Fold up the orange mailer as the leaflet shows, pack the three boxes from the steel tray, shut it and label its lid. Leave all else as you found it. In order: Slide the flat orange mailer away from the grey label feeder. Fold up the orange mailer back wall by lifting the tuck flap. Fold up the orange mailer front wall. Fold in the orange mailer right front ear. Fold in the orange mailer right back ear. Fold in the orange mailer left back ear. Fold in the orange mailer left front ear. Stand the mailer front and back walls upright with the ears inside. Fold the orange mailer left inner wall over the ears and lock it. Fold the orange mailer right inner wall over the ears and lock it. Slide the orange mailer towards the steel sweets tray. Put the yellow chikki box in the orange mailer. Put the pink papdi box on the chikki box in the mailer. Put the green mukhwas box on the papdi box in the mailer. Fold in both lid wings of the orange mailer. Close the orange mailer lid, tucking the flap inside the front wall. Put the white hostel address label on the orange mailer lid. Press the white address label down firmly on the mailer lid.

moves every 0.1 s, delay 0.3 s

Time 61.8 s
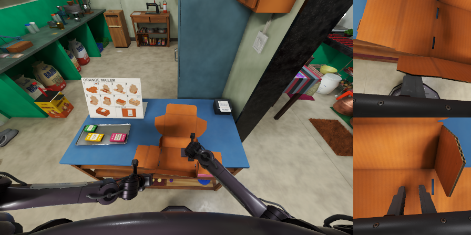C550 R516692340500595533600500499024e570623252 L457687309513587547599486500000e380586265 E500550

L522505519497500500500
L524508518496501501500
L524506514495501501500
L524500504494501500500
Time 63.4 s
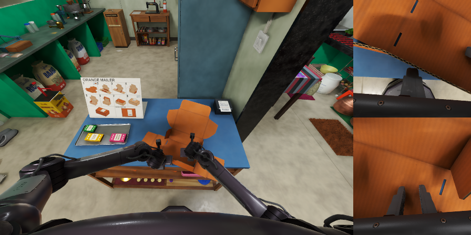C550 R516691339500594533600500499025e571622251 L480685328510594531599490496000e401598280 E500550

L495478506496517505500e505487514
L495483504496518505500
L495487502497519505500
L495489501497518504500
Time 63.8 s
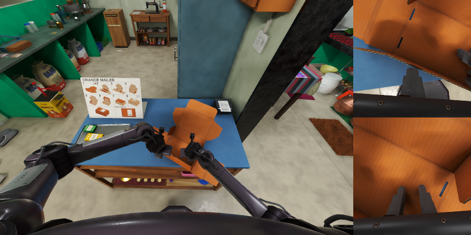C550 R515691339500594533600500500025e571622251 L478674334508597523597498475000e404593288 E500550

L495490501497518503500
L495491502497518503500
L495492502497518503540e501485510
L496494502497518502540e501479513
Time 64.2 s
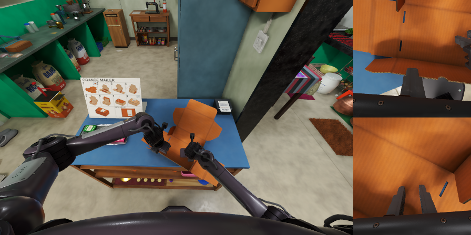C550 R515691339500595533600500500025e570622251 L476668335507598516586502449000e405589292 E500550

L495495502496518502540e501481511
L495497502496518501540e501488507
L496499501497518500540
L496500501497518500540
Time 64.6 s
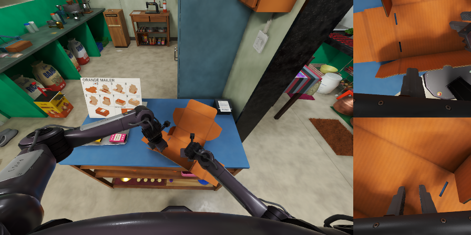C550 R515692339500595533600500500025e570622251 L473666337507599509568502427003e405582296 E500550

L496501502496518499540e504490507
L497501502496519499540e505486509
L496501502497518499540
L496502502497518499528
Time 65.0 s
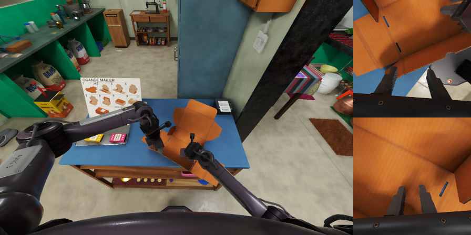C550 R515692339500595533600500500025e571622251 L471665338509600501546497411061e405579298 E500550

L496502501496518500500
L496502501496518500500
L496501502497517499500
L497500501498511499500
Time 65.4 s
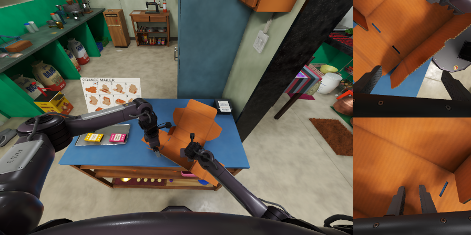C550 R515691338500595533600500500025e571622251 L470666339510599493519491402110e407574301 E500550

hold
hold
hold
L494502499506504498494
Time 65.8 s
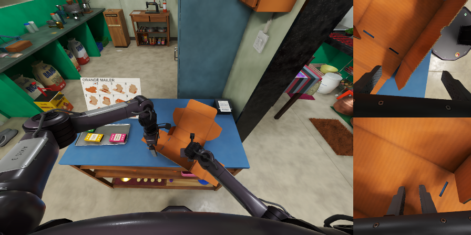C550 R515691338500595533600500500025e570622250 L468667340509599487499487401110e410573303 E500550

L488505499512509496500
L485506498515510495500
L486505499515510495500
L486504499514510495494
L487504499514510495500
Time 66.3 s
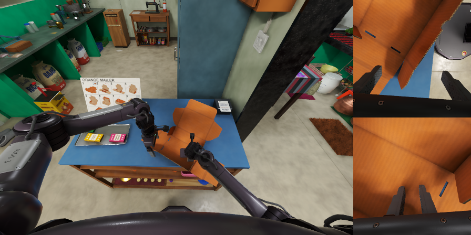C550 R515691338500595533600500500025e570622250 L465668339511599495492496400109e404573299 E500550

L487504499514510495494
L488506499513509495500e478496478
L494511502509506497494
L501517505
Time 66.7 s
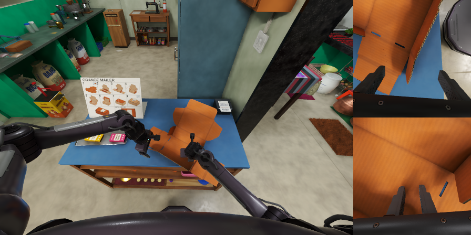C550 R515691339500595533600500500025e571622251 L459670339519597515477519404098e391573289 E500550

L505521506500500500494
L506521506
L505521505500500500494
L504519504
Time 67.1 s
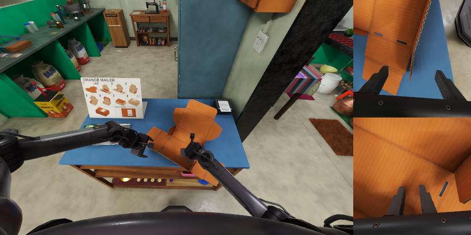C550 R516691339500595533600500500025e571622251 L456676341525593525470532410086e386574284 E500550

L503511502500500500494
hold
L501499500500500500494
hold
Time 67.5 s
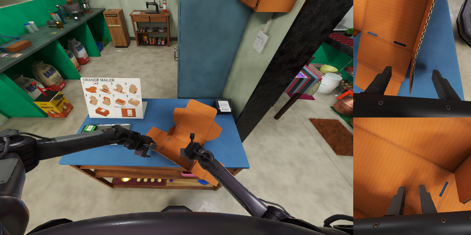C550 R515691338500595532600500500025e571622251 L458685343525594525470532410074e391579287 E500550

L500499499501499500494
hold
L500500499500500500494
hold
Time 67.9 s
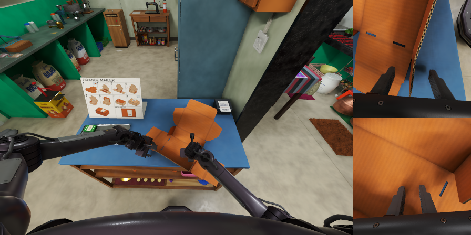C550 R515691339500595532600500500025e571622251 L458686344525594525470532410062e391579287 E500550

L501499500500500500494
hold
L501499499500500500494
hold
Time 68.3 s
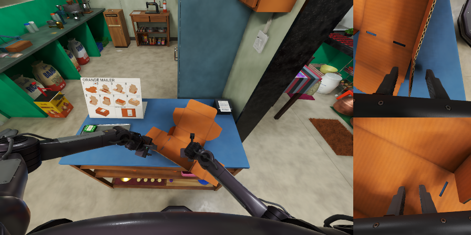C550 R515691339500595532600500500025e571622251 L458686344525593525470532410050e391579287 E500550

L501500499500500500494
hold
L500499499500500500494
L500499499
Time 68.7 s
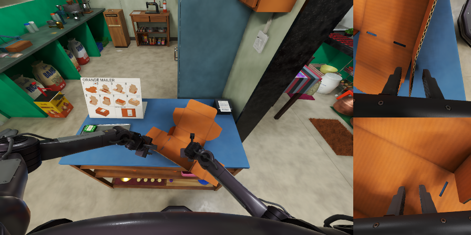C550 R515691339500595532600500500025e571622251 L458686344525593525470532410038e391579287 E500550

L501499500500500500494
hold
L501500499500500501494
L500500499
